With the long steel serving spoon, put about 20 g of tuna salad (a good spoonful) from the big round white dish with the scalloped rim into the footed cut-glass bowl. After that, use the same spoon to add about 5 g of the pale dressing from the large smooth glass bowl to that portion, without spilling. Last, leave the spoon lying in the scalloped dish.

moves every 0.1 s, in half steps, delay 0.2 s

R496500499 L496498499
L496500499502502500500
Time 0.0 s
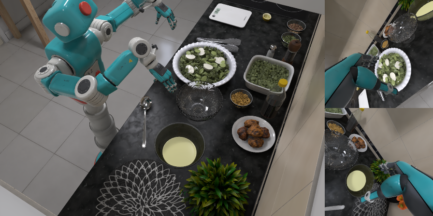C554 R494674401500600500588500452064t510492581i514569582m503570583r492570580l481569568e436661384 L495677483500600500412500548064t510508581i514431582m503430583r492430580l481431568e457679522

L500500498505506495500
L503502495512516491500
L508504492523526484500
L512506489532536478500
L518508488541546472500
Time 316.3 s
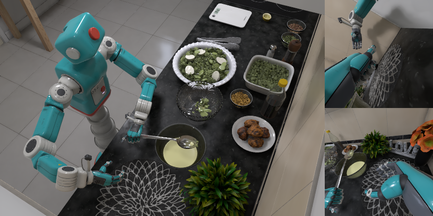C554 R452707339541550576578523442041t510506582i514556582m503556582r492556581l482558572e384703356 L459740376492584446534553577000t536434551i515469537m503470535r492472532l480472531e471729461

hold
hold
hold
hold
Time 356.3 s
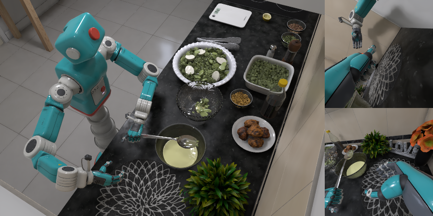C554 R452707339541550576578523442041t510506582i514556582m503556582r492556581l482558572e384704356 L459740377492584446533554578000t536434551i515469537m503470535r492472532l480472531e473726462

hold
hold
hold
hold
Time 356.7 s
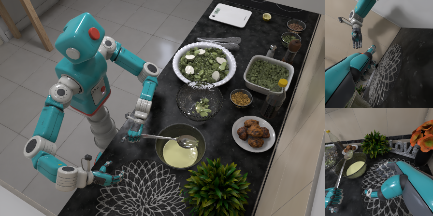C554 R452707339541550576578523442041t510506582i514556582m503556582r492556581l482558572e384704356 L459740377492584446533554578000t536434551i515469537m503470535r492472532l480472531e473726462

hold
hold
hold
L487476507505500521500
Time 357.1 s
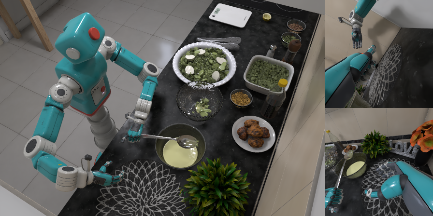C554 R452707339541550576578523442041t510506582i514556582m503556582r492556581l482558572e384704356 L459740377492584446533554578000t536434551i515469537m503470535r492472532l480472531e473726462

L482454510509500547500
L488450509511500559500
L499460506511500559500
L507480503508500545500
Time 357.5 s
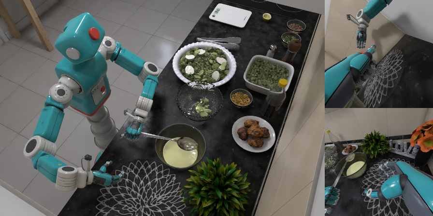C554 R452707339541550576578523442041t510506582i514556582m503556582r492556581l482558572e384704356 L457735378474582449521556580000t536434551i515469537m503470535r492472532l480472531e473725462

L509500502505500530500
L505510503501500514500
L501512504
L498508502
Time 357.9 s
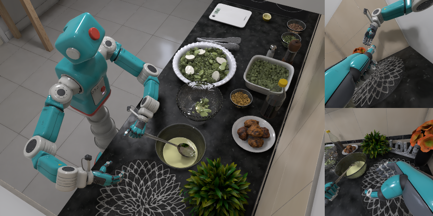C554 R452707339541550576578523442041t510506582i514556582m503556582r492556581l482558572e384704356 L457732378450574454505555583000t536434551i515469537m503470535r492472532l480472531e472726460

hold
hold
hold
L497498505
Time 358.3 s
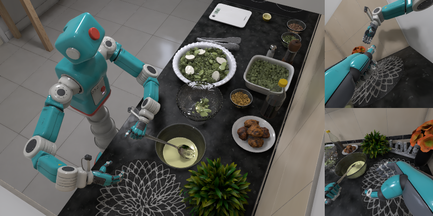C554 R452707339541550576578523442041t510506582i514556582m503556582r492556581l482558572e384704356 L458733377450573454504556583000t536434551i515469537m503470535r492472532l480472531e472728460

hold
L499500504
L501506504498500490500
L500540502491500451500
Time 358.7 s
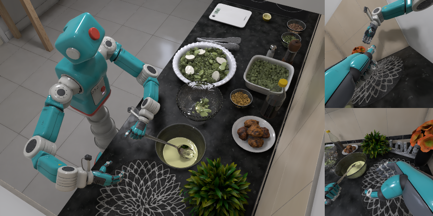C554 R452707339541550576578523442041t510506582i514556582m503556582r492556581l482558572e384704356 L457733378450573454504556583000t536434551i515469537m503470535r492472532l480472531e472728460

L502572502484500413500
L509558502485500417500
L511522504489500445500
L505488503
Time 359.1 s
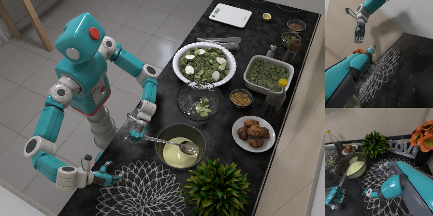C554 R452707339541550576578523442041t510506582i514556582m503556582r492556581l482558572e384704356 L459744377481583448526555579000t536434551i515469537m503470535r492472532l480472531e471729462

L495472503500500498500
L489474505
L487486505
hold
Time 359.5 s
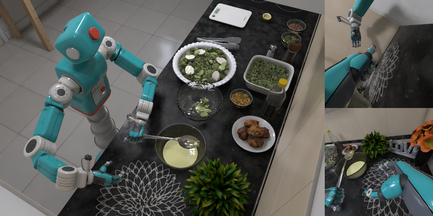C554 R452707339541550576578523442041t510506582i514556582m503556582r492556581l482558572e384704356 L460742377493584446534553577000t536434551i515469537m503470535r492472532l480472531e472728462

L495496505
hold
hold
hold
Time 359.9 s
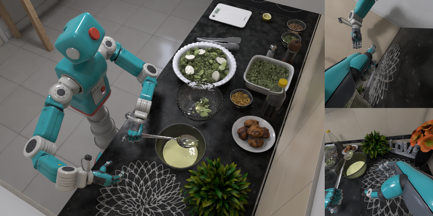C554 R452707339541550576578523442041t510506582i514556582m503556582r492556581l482558572e384704356 L459741377492584446534553578000t536434551i515469537m503470535r492472532l480472531e472728462

hold
hold
hold
hold
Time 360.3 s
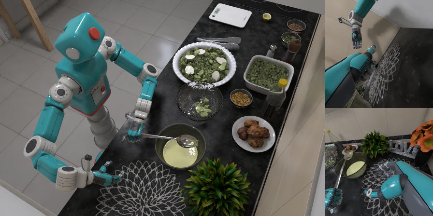C554 R452707339541550576578523442041t510506582i514556582m503556582r492556581l482558572e384704356 L459741377492584446534553578000t536434551i515469537m503470535r492472532l480472531e472728462

hold
hold
hold
hold
